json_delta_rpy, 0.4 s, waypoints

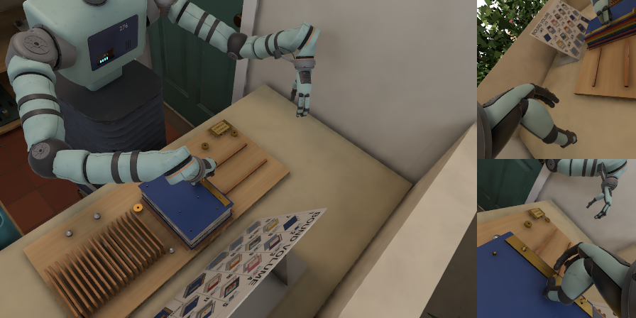R 590 -134 88, -6 1 -100, 18 98 0, 9, tips 15 23 91, 16 50 92, 5 38 53. L 668 228 168, 0 0 -100, -73 68 0, 60, tips 13 -3 104, 18 -76 105, 4 -76 105. Base. Camera 913 -549 858, -30 55 -78, 81 58 10

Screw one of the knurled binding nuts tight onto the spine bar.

{"right": {"position": {"x": 0.0, "y": 0.7, "z": 35.2}, "rotation": {"roll": -0.3, "pitch": -0.5, "yaw": 0.1}, "grip": 0.22, "thumb": {"thumb_x": -1.1, "thumb_y": -4.5, "thumb_z": -1.0}, "index": {"index_x": -1.5, "index_y": 10.1, "index_z": -1.0}, "middle": {"middle_x": 0.0, "middle_y": -1.7, "middle_z": 7.0}}, "left": {"position": {"x": -0.2, "y": -0.7, "z": 0.3}, "rotation": {"roll": 0.2, "pitch": 0.0, "yaw": 0.2}, "thumb": {"thumb_x": 0.2, "thumb_y": -0.7, "thumb_z": 0.1}, "index": {"index_x": -0.1, "index_y": -0.3, "index_z": -0.1}, "middle": {"middle_x": 0.0, "middle_y": -0.1, "middle_z": 0.0}}, "base": {"forward": -0.4, "left": -0.5, "turn_left": 0.0}}
